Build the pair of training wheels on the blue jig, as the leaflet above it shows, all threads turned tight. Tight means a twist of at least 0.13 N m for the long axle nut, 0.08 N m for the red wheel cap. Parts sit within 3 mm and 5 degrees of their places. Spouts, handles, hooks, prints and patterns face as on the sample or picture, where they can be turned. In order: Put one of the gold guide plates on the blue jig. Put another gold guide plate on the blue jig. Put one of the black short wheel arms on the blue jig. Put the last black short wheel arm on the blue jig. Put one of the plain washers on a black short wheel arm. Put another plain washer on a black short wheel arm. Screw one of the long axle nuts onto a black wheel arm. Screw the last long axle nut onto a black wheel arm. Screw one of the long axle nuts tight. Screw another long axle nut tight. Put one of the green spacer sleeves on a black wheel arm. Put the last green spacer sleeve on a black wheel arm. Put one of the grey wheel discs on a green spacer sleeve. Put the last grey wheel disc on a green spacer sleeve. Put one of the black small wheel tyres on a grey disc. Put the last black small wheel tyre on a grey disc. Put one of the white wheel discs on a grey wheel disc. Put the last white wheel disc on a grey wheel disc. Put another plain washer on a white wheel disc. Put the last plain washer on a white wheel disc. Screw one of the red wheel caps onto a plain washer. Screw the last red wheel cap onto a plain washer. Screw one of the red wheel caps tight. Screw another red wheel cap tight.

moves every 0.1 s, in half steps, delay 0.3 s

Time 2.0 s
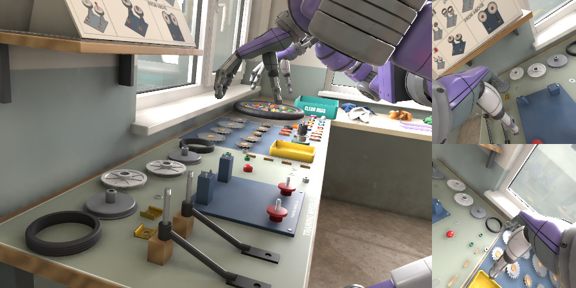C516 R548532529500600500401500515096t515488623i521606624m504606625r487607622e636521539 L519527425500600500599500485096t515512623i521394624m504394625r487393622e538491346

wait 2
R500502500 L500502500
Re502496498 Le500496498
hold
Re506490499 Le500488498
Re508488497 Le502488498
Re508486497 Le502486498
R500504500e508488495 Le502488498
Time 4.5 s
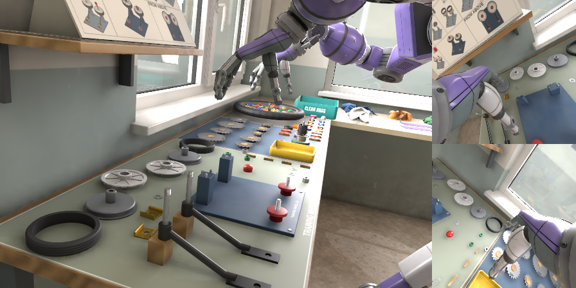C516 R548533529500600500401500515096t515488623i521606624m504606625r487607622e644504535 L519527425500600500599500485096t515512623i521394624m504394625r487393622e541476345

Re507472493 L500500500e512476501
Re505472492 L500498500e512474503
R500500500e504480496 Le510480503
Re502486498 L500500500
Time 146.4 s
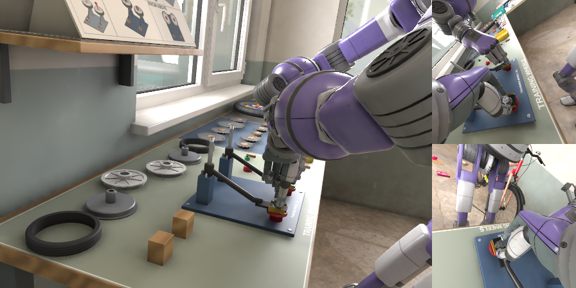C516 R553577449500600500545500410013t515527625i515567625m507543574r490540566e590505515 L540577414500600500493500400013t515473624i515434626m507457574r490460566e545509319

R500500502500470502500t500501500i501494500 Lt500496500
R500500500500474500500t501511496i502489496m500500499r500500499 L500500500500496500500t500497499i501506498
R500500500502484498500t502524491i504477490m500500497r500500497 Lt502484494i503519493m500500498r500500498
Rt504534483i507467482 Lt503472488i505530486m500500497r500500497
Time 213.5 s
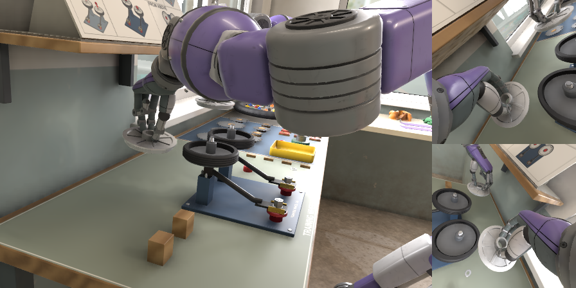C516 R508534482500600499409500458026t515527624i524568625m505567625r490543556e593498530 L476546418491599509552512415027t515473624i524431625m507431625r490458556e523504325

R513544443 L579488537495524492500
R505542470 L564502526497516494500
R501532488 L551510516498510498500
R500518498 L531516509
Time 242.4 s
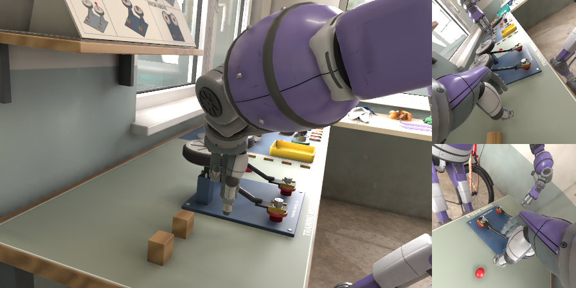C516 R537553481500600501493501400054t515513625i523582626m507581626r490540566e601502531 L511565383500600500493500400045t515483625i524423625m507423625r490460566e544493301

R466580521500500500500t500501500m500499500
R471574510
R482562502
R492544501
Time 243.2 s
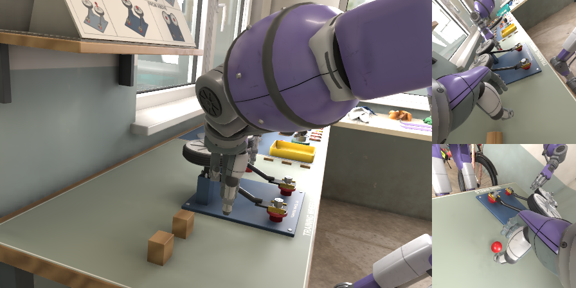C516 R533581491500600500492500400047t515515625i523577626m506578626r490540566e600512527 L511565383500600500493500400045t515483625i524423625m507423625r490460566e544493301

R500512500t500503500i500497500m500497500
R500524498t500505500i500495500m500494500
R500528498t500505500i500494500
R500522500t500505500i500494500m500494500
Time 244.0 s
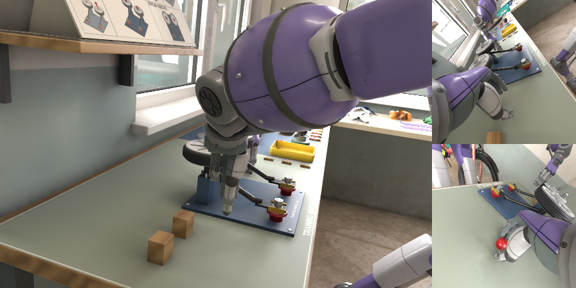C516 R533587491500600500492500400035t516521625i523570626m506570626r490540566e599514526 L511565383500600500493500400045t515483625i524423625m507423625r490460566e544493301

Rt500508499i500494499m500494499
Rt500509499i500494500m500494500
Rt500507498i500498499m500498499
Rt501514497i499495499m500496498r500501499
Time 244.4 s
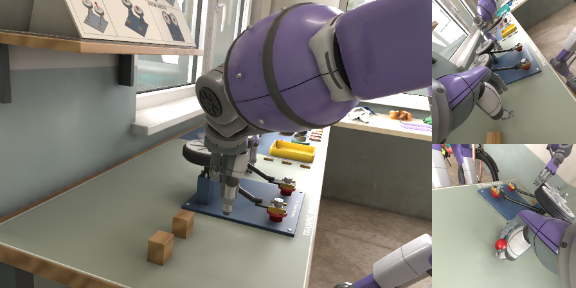C516 R533587491500600501492501400023t515525625i524562626m506562626r490540566e599514526 L511565383500600500493500400045t515483625i524423625m507423625r490460566e544493301

Rt501520494i499493497m500493496r500500497
Rt502521494i499491497m500492496r500500497
R502490500i498490497m499491496r500500497
R502478500m499490496r500500497
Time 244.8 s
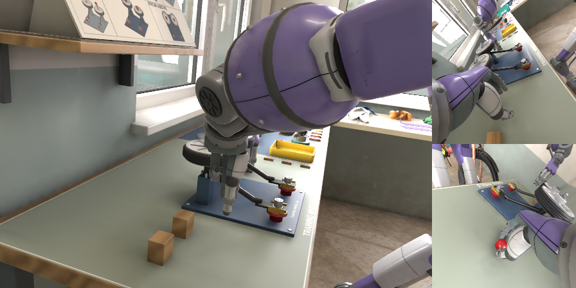C516 R533587491500600501492500400021t515526625i524562626m506562626r490540565e599514526 L511565383500600500493500400045t515483625i524423625m507423625r490460566e544493301

R500474500
R500478500r500501497
R498486500
hold
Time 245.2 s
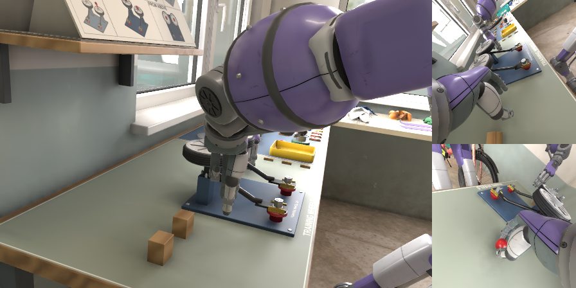C516 R533584491500600500492500400020t515527625i523562626m506562625r490540561e599514526 L511565383500600500493500400045t515483625i524423625m507423625r490460566e544493301

Rr500501498
hold
R500496500
R500478500t501520494r500501498e501484506
R500454500
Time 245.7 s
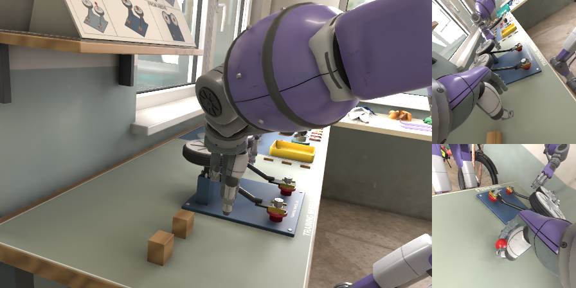C516 R533582491500600500492500400020t515527625i523561626m506561625r490542558e600512527 L511565383500600500493500400045t515483625i524423625m507423625r490460566e544493301

R502426498500504500500
R503406494500506498500
R501398492500506500500
R501396484498506500500
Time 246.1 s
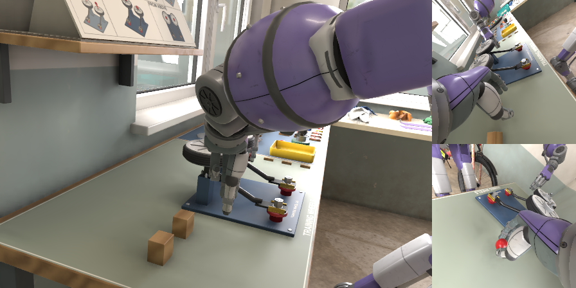C516 R533577491500600500492500400020t515527625i523562626m506562625r490543556e600510528 L511565383500600500493500400045t515483625i524423625m507423625r490460566e544493301

R499402468498508498500e499462512
R492412451498510498500e487470507
R482438430498510500500
R472464411498508500500
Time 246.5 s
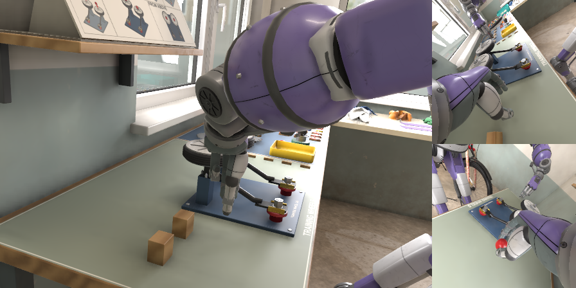C516 R533553488500600500487500401020t515527625i523562626m506562625r490543555e603500532 L511565383500600500493500400045t515483625i524423625m507423625r490460566e544493301

R460486404500508500500
R456498406500510500500
R454504406498510500500
R450506407498510500500e423514459
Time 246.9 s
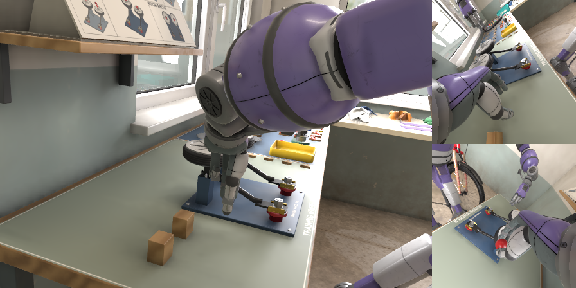C516 R529541471500600500480500402020t515527625i523562626m506562625r490543555e592500529 L511565383500600500493500400045t515483625i524423625m507423625r490460566e544493301

R446504407500508500500e422510453
R446502409500508502500e424508447
R445504411500508502500e429508444
R447506419500506502500
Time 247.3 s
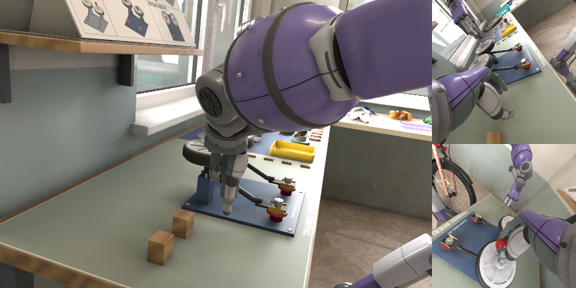C516 R518542451501600500473500404020t515527625i523562626m506562625r490543555e576504520 L511565383500600500493500400045t515483625i524423625m507423625r490460566e544493301

R454506434498504502500
R464508449t500519495i499489496m500491496
R479514468500502502500
R489516487
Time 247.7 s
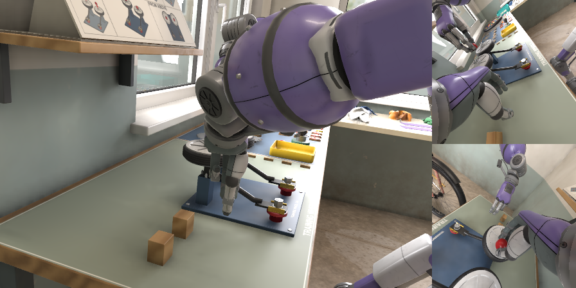C516 R508543434501600500469500405020t515527625i523562626m506562625r490543555e564505510 L511566383500600500493500400045t515483625i524423625m507423625r490460566e544493301

R496512498
Rt503520495i498491497
hold
hold
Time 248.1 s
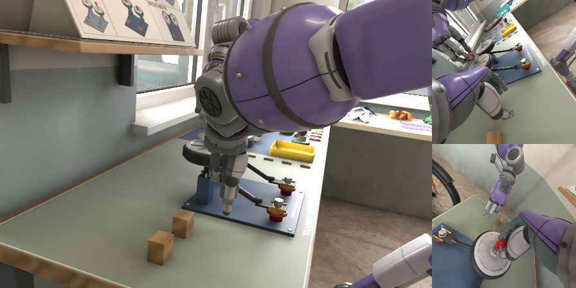C516 R503546426500600499467499406019t514527625i524560625m506562625r490543555e559507503 L511565383500600500493500400045t515483625i524423625m507423625r490460566e544493301

R500502500
R500504502498500500500
R500508502
R500512500
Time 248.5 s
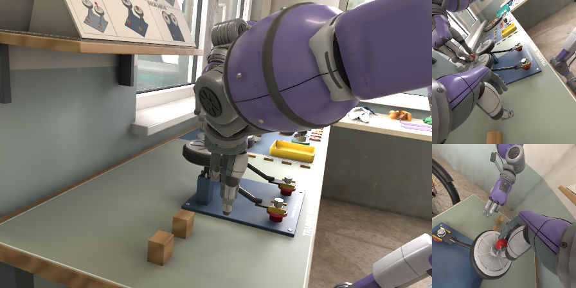C516 R503546427500600499467499406019t514527625i524561625m506562625r490543555e559507504 L511565383500600500493500400045t515483625i524423625m507423625r490460566e544493301

hold
R500504500
hold
hold
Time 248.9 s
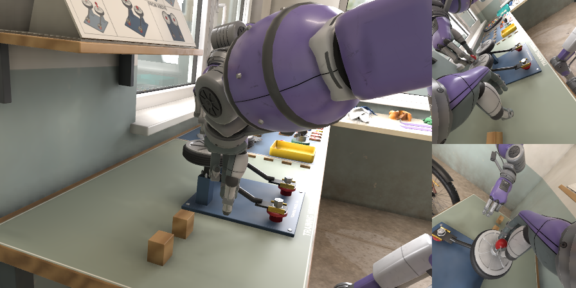C516 R503548427500600498467498406019t514527625i524560625m506561625r490543555e559508504 L511565383500600500493500400045t515483625i524423625m507423625r490460566e544493301

Rt502510498i499495499m500495499
Rt500499500i500499500m500499500
Ri500501500m500501500
R500502500t500499500i500502500m500502500
R500492500t500499500i500502500m500502500
R500482500t500498500i500503500m500503500
R500476500t500493499i500509499m500508499r500499504
R500478500i500510499m500509499r500499505
R500486500t501497499i499508500m500507500r500499505
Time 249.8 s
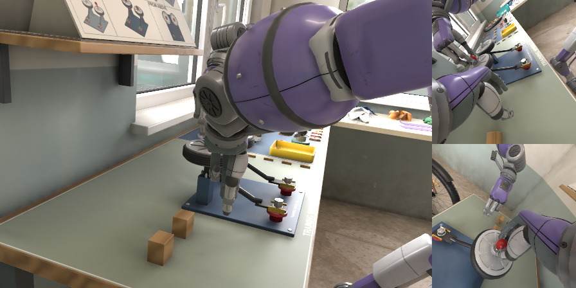C516 R503547427500600498467498406025t514524625i524563626m506564626r490543555e559507504 L511565383500600500493500400045t515483625i524423625m507423625r490460566e544493301

Rr500499506
Rr500499505
Rt500501500r500499504
hold
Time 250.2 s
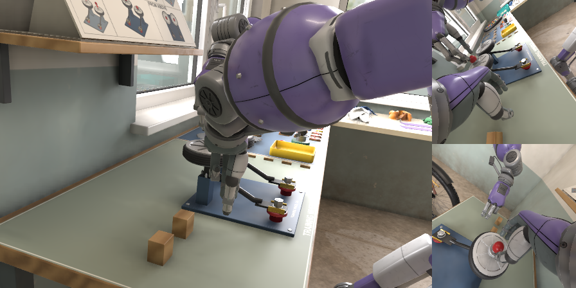C516 R503543427500600498467498406040t515519624i524573625m506573625r490542561e559506504 L511565383500600500493500400045t515483625i524423625m507423625r490460566e544493301

R500502500 L500502500
Re502490498 Le498494502
R500502500e504484496 Le498488504
R500502500e506482495 L500502500e497486506
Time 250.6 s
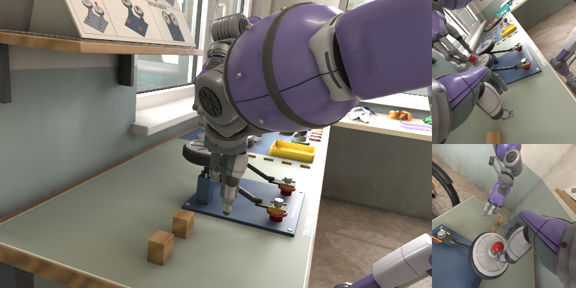C516 R503543427500600498467498406039t515520624i523574625m506574625r490540566e559506504 L511566383500600500493500400045t515483625i524423625m507423625r490460566e544493301

R500506500500500498500e509484493 Le497488508
Re509478491 Le499484508
Re513476489 Le499482510
R502502500e515472487 Le499480512
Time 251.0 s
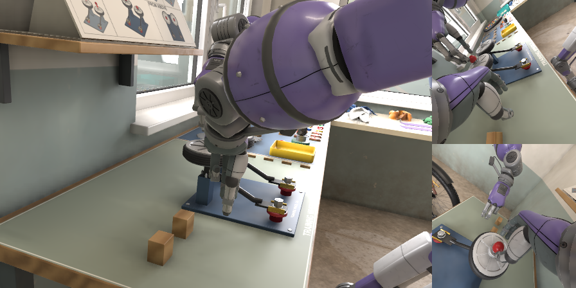C516 R503544427500600499467499406039t515520624i523574625m506574625r490540566e560502503 L511566383500600500493500400045t515483625i524423625m507423625r490460566e544490302

Re515468485 Le501480514
Re516468481 L502504500e501480514
Re516470479 Le503480516
Re516468475 L500500500e505480516
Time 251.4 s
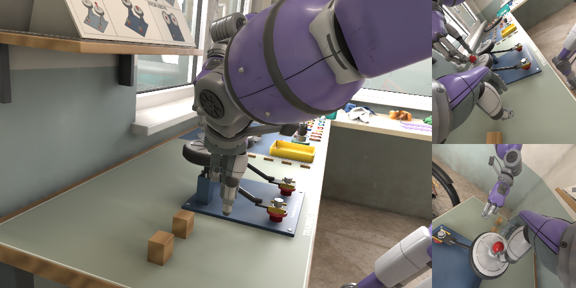C516 R503544427501600499467499406039t515520624i523574625m506574625r490540566e562498501 L511566383500600500493500400045t515483625i524423625m507423625r490460566e544487304

Re516468473 Le506482519
Re517468471 Le506484519
Re514474473 Le509486517
R500500500e512478475 L500498500e509490515
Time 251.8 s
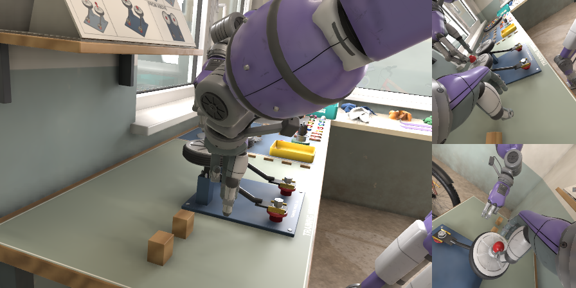C516 R503544427501600499467499406039t515520624i523574625m506574625r490540566e565490496 L511566383500600500493500400045t515483625i524423625m507423625r490460566e544482307

R500498500e510482479 Le507492511
Re507486485 L500498500e505492508
R500498500 L498498500e503494506
hold
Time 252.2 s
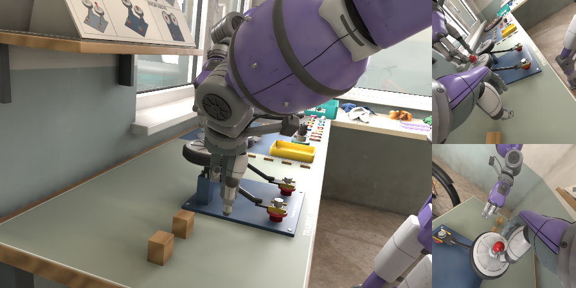C516 R503544427501600498467499406039t515520624i523574625m506574625r490540566e569483489 L511566383500600500493500400045t515483625i524423625m507423625r490460566e546479311

hold
hold
hold
hold
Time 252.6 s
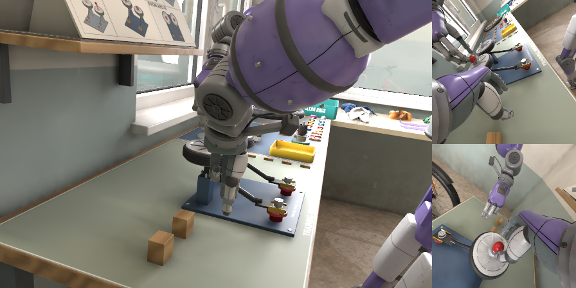C516 R503544427501600498467499406039t515520624i523574625m506574625r490540566e570482488 L511566383500600500493500400045t515483625i524423625m507423625r490460566e547478312

R505478510500506502500t500497500i500503500m500503500
R514460525500514502500t500496500i500504500m500504500
R525456554500522500500
R537464580500528500500
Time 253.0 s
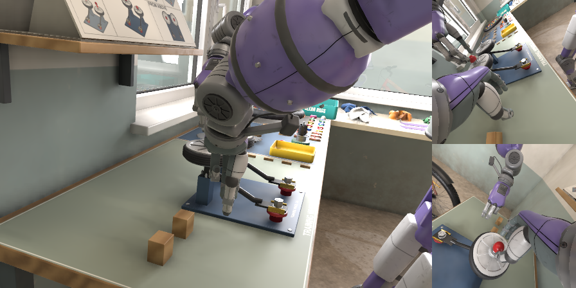C516 R503543427501600498467499406040t515520624i523574625m506574625r490540566e570482488 L511566383500600500493500400045t515483625i524423625m507423625r490460566e547478312

R544474592500534500500
R548486594500536500500
R545494588500538500500e577482567
R541498582500536498500
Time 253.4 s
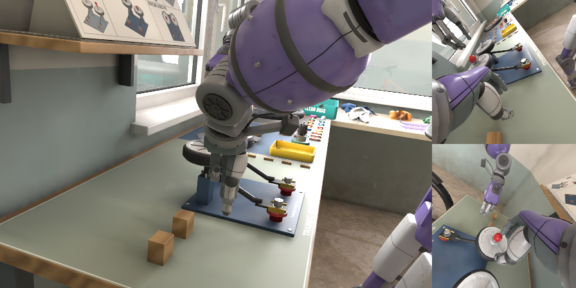C516 R510534443499600499447499415047t515516624i523578625m506578625r490540566e582478506 L511566383500600500493500400045t515483625i524423625m507423625r490460566e547478312

R541500582500538498500
R539502578500538500500
R536504571500536500500
R534504571500536500500
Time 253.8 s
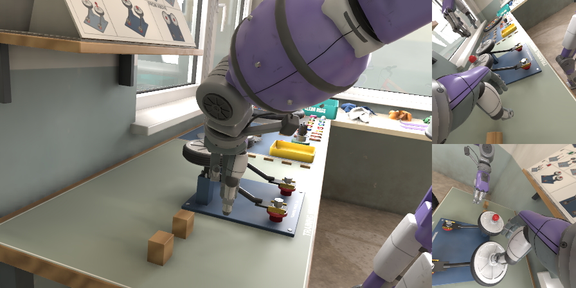C516 R520534461499600499425499434047t515516624i523578625m506578625r490540566e598475519 L511566383500600500493500400045t515483625i524423625m507423625r490460566e547478312

R534506569500536500500
R534508569500538500500
R532508567500536500500
R534508567500538500500
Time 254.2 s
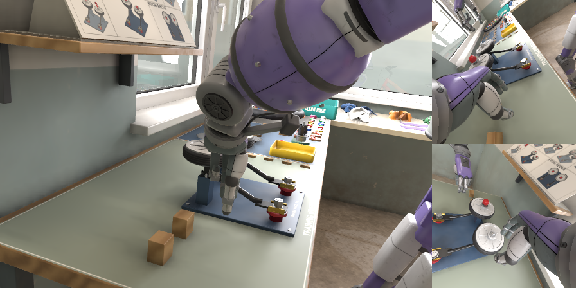C516 R526535475499600499411498454047t515516624i523578625m506578625r490540566e609473524 L511565383500600500493500400045t515483625i524423625m507423625r490460566e547478312

R533508565500538500500
R533512565500536498500
R531512563500536498500
R533512565502538500500 L500500500
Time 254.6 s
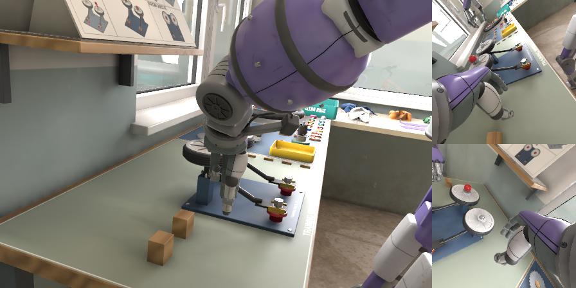C516 R534537492498600499401498484047t515516624i523578625m506578625r490540566e625470527 L511565383500600500493500400045t515483625i524423625m507423625r490460566e547478312

R533512565502538500500
R533514563500538500500e528482504
R531514563500536500500
R531514565500538500500
